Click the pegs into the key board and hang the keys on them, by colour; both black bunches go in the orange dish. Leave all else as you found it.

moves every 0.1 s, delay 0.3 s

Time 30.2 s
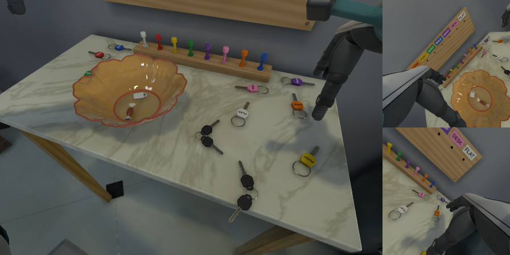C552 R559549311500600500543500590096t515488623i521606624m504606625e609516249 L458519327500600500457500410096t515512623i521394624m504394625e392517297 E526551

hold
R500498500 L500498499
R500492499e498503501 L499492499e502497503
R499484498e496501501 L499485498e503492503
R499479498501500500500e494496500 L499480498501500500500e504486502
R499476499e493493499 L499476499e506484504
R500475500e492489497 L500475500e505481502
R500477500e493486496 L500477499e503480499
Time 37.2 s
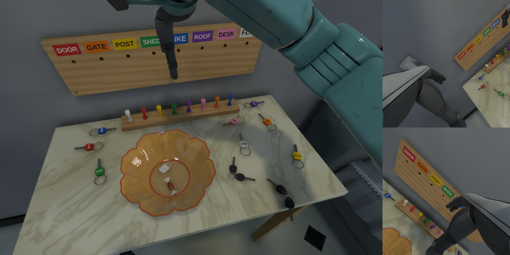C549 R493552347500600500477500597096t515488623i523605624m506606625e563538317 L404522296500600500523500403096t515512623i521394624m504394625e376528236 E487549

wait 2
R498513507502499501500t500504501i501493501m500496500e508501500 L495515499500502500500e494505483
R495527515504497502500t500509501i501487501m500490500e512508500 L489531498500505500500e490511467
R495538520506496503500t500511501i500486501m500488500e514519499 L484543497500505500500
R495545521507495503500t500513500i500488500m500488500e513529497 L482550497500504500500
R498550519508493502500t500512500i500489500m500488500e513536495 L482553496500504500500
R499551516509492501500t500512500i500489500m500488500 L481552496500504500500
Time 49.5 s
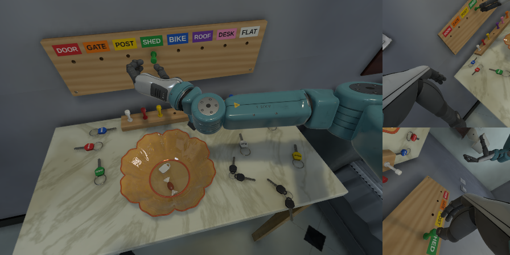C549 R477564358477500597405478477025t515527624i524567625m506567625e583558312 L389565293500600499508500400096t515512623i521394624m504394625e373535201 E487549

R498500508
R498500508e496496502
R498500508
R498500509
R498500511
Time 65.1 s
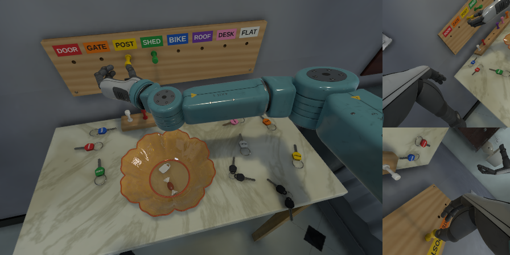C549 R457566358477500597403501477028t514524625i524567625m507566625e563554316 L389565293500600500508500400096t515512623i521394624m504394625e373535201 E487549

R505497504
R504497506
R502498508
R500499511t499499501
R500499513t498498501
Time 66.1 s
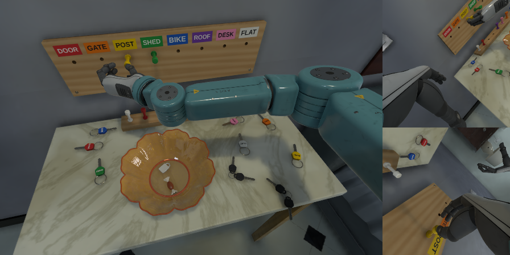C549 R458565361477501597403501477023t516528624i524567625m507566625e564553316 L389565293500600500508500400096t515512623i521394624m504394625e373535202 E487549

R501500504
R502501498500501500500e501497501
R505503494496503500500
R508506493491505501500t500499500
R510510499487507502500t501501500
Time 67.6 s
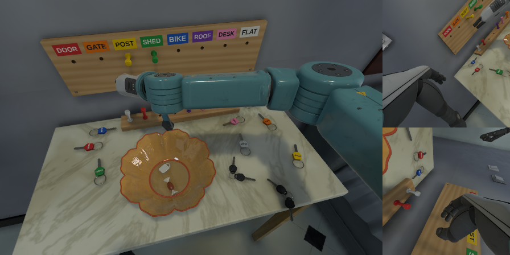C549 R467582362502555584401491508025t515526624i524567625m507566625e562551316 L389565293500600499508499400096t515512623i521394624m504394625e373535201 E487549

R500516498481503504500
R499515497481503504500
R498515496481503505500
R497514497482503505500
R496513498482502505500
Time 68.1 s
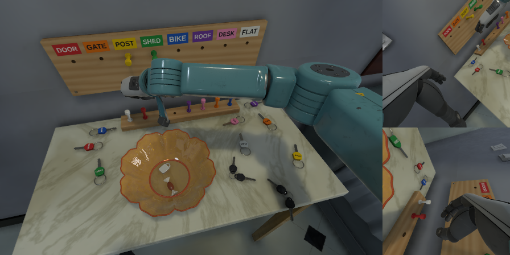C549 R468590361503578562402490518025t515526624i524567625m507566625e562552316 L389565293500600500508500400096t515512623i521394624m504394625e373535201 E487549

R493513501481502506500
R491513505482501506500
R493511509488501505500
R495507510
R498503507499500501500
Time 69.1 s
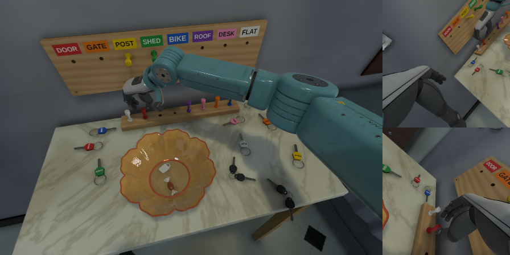C549 R463601362494597524405487527025t515526624i524567625m507566625e554556314 L389565293500600499508500400096t515512623i521394624m504394625e373535201 E487549

R499512509
R498514508
R499512504t500502500i500499500m500498500
R500509502t500504500i500497500m500496500
R500506501
Rt500504500i500497500m500496500
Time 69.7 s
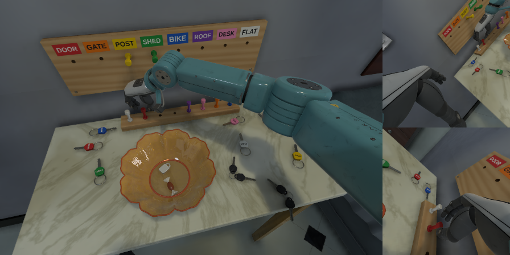C549 R463606365494597524405487527025t515526624i524567625m507566625e551558313 L389565293500600499508499400096t515512623i521394624m504394625e373535201 E487549

Rt500504500i500497500m500496500
R500500500i500497500m500496500
Rt500503500i500496500m500496500
Rt500499500m500501500
Ri500496500m500501500
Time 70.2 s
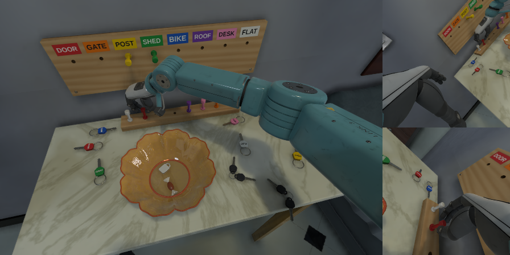C549 R463608365494597524405487527015t515532624i524562625m507561625e551559313 L389565293500600500508500400096t515512623i521394624m504394625e373535201 E487549

Ri500496500
R500497500e500494501
R500493500i500496500
R500488500i500496500
R500486498501500500500t500502500i500501500
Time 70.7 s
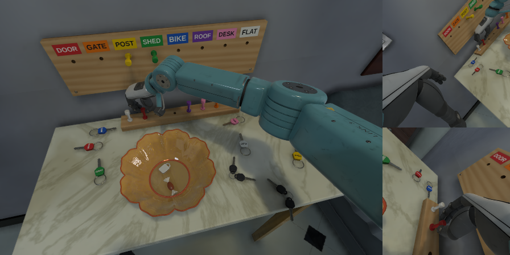C549 R463608365494597524405487527013t515531624i524558625m507561625e551559313 L389565293500600499508500400096t515512623i521394624m504394625e373535201 E487549

R501482490507498499500t501506499i499499499m500498499
R501482481514496499500t501507498m499497499
R499483476518495499500
R495483477519495499500t501506498i499496498m500497499
R492482479519495499500t501507498i499495498m500497499
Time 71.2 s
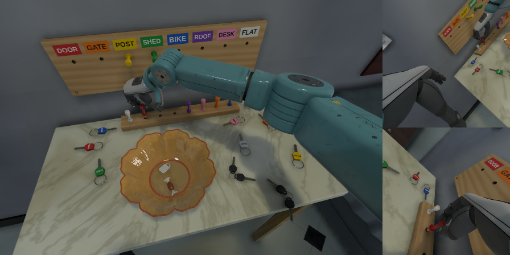C549 R463602364494596528404487526012t515531624i524556625m507560625e554555314 L389565293500600499508499400096t515512623i521394624m504394625e373535201 E487549

R490483480519495500500t501508498i499494498m500496499
R487484481519495500500i500495499m500497499
R485485482519495499500
R483485484519495499500t500508498i499496499
R482485486519495499500
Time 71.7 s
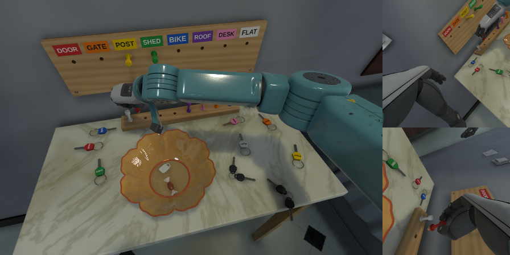C549 R459591352490579561402480510009t515533624i523556625m506559625e559556315 L389565293500600499508499400096t515512623i521394624m504394625e373535201 E487549

R481486488519495499500
R480487489519495499500e484500498
R480488491519496499500e483500498
R480489493519495499500e483501497
R480490494519495499500e485502496
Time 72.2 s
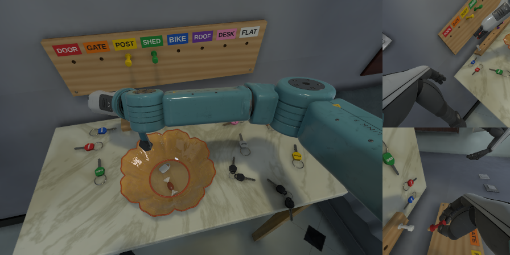C549 R450582345484553583402481494009t514533624i523555625m507559625e552558314 L389565293500600499508499400096t515512623i521394624m504394625e373535201 E487549

R481491496519495500500e485503495
R481493498519495500500
R482494500519495499500
R484495502519495499500
R486496504518495499500
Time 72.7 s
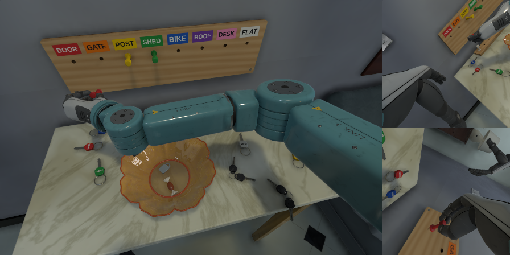C549 R439575342477521595403487479009t514533624i523555625m507559625e544559311 L389565293500600500508500400096t515512623i521394624m504394625e373535201 E487549

R489498506518495499500
R491498508518495499500
R493499509514496500500e497510495
R496500508508498500500e498511495
hold
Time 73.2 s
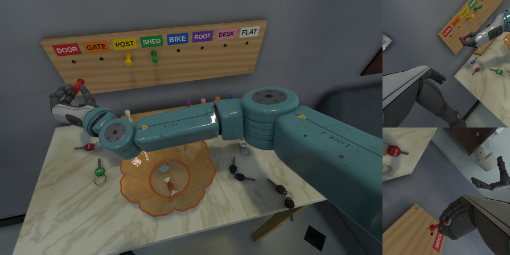C549 R431572344469492595405496469009t514533624i523555625m507559625e540561309 L389565293500600499508499400096t515512623i521394624m504394625e373535201 E487549

R500500502501500500500
hold
R500500500
hold
hold
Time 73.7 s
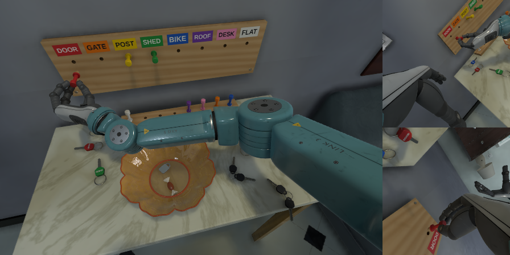C549 R429571347466479592406501465009t514533624i523555625m507559625e539565308 L389565293500600500508500400096t515512623i521394624m504394625e373535201 E487549

hold
R499493507500498500500e502499501
R498486512499497500500e502499502
R497488512e500498501
R495493507e496498499
R494496505
R495497505
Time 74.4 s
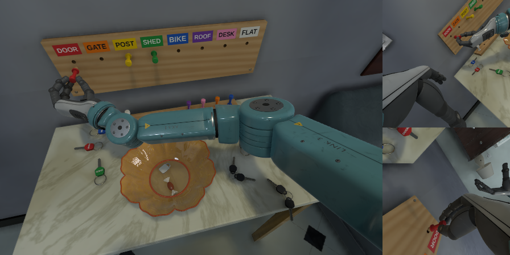C549 R429568349464479591407501463009t514533624i523555625m507559625e540564308 L389565293500600499508499400096t515512623i521394624m504394625e373535201 E487549

R497499505
R499500504
hold
Rt502507498m500496498
R500500502t502508498i499495498
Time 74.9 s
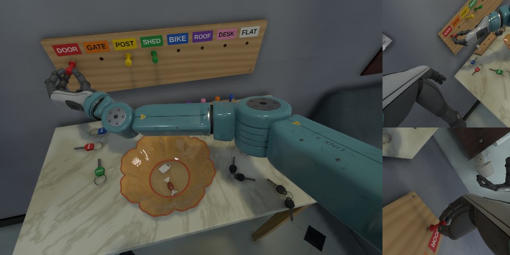C549 R426566353463480591407501463009t514533624i523555625m507559625e537564307 L389565293500600500508500400096t515512623i521394624m504394625e373535201 E487549

Rt502510498i499494498m499495498
Rt502511497m499495498
hold
hold
R500500503
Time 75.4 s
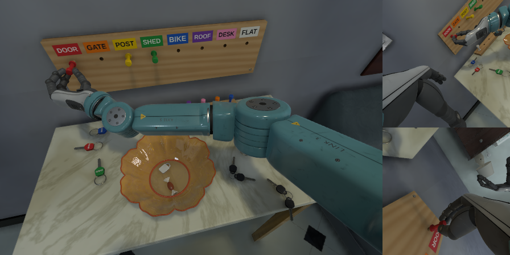C549 R426566353463480591407501463009t514533624i523555625m507559624e537564307 L389565293500600500508500400096t515512623i521394624m504394625e373535201 E487549

R501501505t502508498i499496498m500496498
Rt501503499i500498499m500499499
Rt500499500i500501500m500501500
Rt500499500i500501500m500501500
Rt500498500i500502500m500502500
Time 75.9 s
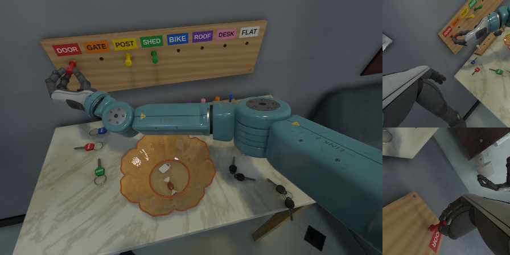C549 R426566354463480591407501463008t514534624i524555625m506559625e537564307 L389565293500600500508500400096t515512623i521394624m504394625e373535201 E487549

Rt500497500i500503500m500503500
Rt500497500i500503500m500503500
Rt500498500
R500500498i500506500m500502500
R501500491t501498500i500507500m500503500
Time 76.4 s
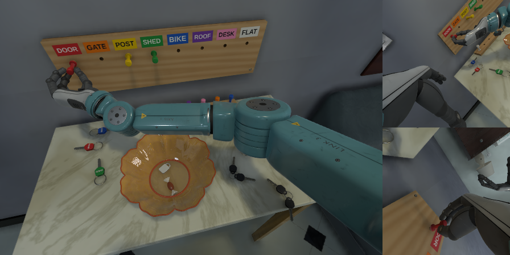C549 R426567354464480591407501463014t514531624i524558625m506562624e537564307 L389565293500600499508500400096t515512623i521394624m504394625e373535201 E487549

R502500485499500499500
R497498486494504498500t501498500
R491496491490508497500
R487496492487510496500i500501500
R489497493488510496500
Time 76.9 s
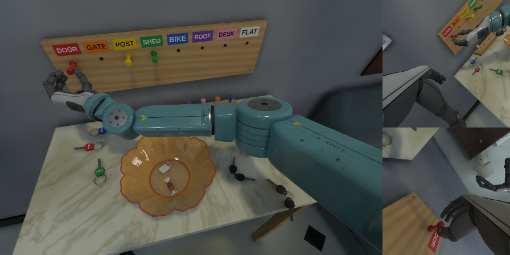C549 R427567351463480591407501463022t515528624i524565625m506566625e538564307 L389565293500600499508499400096t515512623i521394624m504394625e373535201 E487549

R494498496492506497500m500501501
hold
R500499500
hold
R499500501
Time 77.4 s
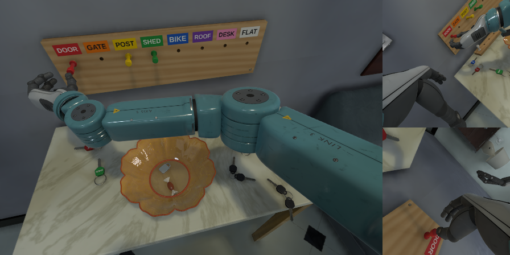C549 R423566347477500597403501477024t515527624i524567625m506566625e529557306 L389565293500600500508500400096t515512623i521394624m504394625e373535201 E487549

R498500506
R498500510
R498500509
R499500506
R499500507t500499501
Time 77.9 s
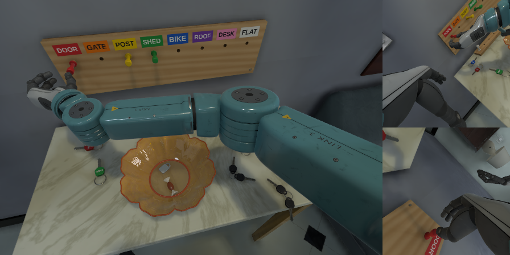C549 R422565348477500597403501477025t515527624i524567625m506567626e529557305 L389565293500600499508500400096t515512623i521394624m504394625e373535201 E487549

R500500509
R500500511t499498501
R500500514t498496501
hold
Rt497495501
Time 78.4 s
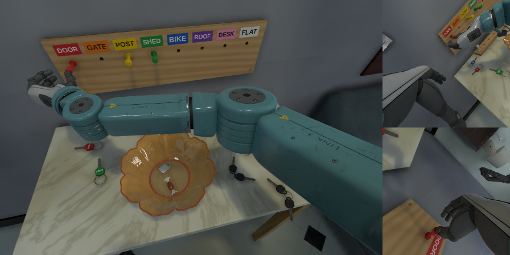C549 R421565350476500597403501476023t516529624i524567625m506567626e527557305 L389565293500600500508500400096t515512623i521394624m504394625e373535201 E487549

hold
hold
Rt496495501
R503500510
R503501500e504497503
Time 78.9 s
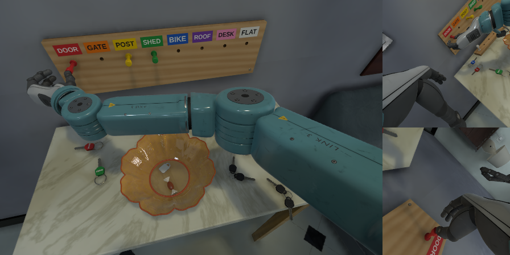C549 R420566351477501597403501477024t517528624i524567625m506567626e527557305 L389565293500600500508500400096t515512623i521394624m504394625e373535202 E487549

R502501492
R498501492t500500501
R497501499t502503500
R497501504
R499500505
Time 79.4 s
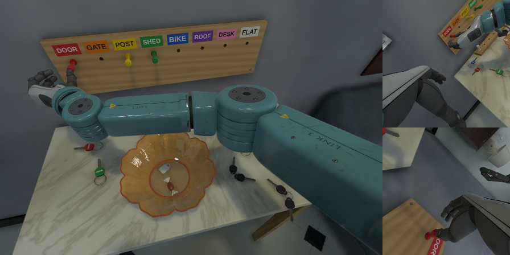C549 R422566349477500597403501477028t513524625i524567625m506567626e528556305 L389565293500600499508499400096t515512623i521394624m504394625e373535201 E487549

R501499503t501501499
R503499502
R505499502
R505499502
R502499504
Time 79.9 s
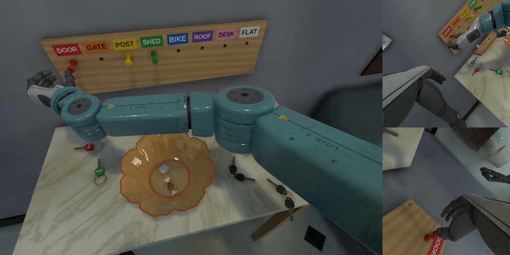C549 R421566351477500597403501477025t515527625i524567625m506567626e527556305 L389565293500600500508500400096t515512623i521394624m504394625e373535201 E487549

R500499506
R500499508
R500500510
hold
Rt499501501
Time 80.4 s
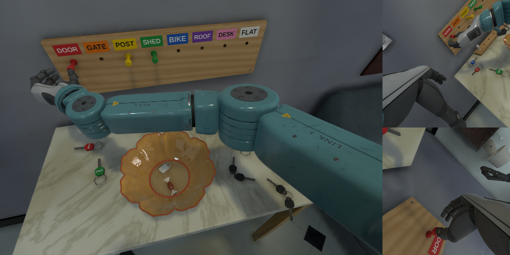C549 R422565352477500597403501477026t516526624i524567625m506567626e528556306 L389565293500600500508500400096t515512623i521394624m504394625e373535201 E487549

hold
Rt498502501
R501500508
R501500502
R502500496497500500500
R506500489492500499500
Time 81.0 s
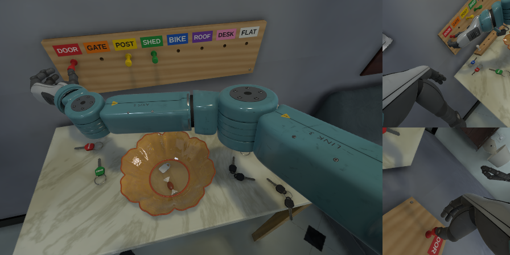C549 R422565352477500597403501477026t516526625i524567625m506567626e528556306 L389565293500600500508500400096t515512623i521394624m504394625e373535201 E487549

R513500485487499497500
R523504486483499496500t501499500
R531508490482500496500e529488515
R539512495481500496500t501499499
R544514499481500496500
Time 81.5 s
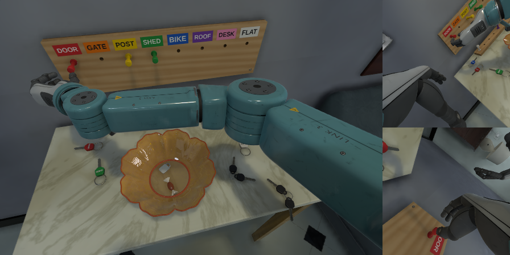C549 R426566347477514596403501477024t514528625i524567625m506567626e531554308 L389565293500600500508500400096t515512623i521394624m504394625e373535201 E487549

R548516503482500496500
R550517506483501496500
R550518509483501496500
R549518511483500496500e545490503
R549519514484500496500e543487501
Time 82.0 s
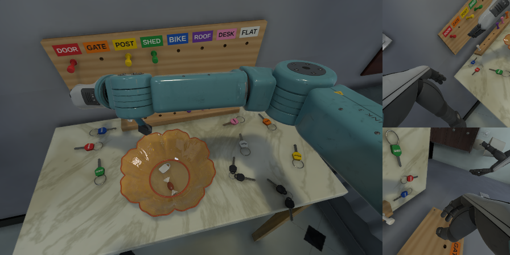C549 R451575346480549585403500477025t515527624i524567625m506567626e556550316 L389565293500600500508500400096t515512623i521394624m504394625e373535201 E487549

R549520515484500496500
R548520517483500496500
R547519519483501496500
R545520521483501496500
R542521523482500496500
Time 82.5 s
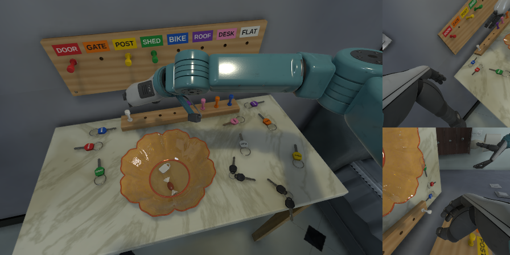C549 R475585351484571569403501476025t515527624i524567625m506567626e575546316 L389565293500600500508500400096t515512623i521394624m504394625e373535201 E487549

R538520524481500496500
R531518525481500496500
R522516525481500496500
R513513522484500497500
R505509517491500498500
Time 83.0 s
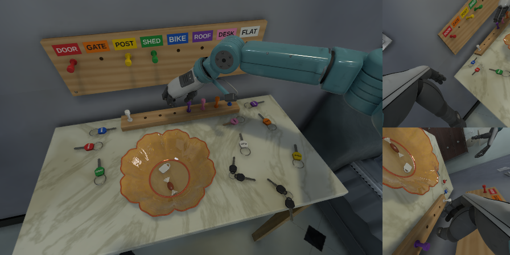C549 R498596363490590542403500477025t515527624i524567625m506567626e586544314 L389565293500600500508500400096t515512623i521394624m504394625e373535201 E487549

R501505510496500499500
R500502504
hold
hold
hold
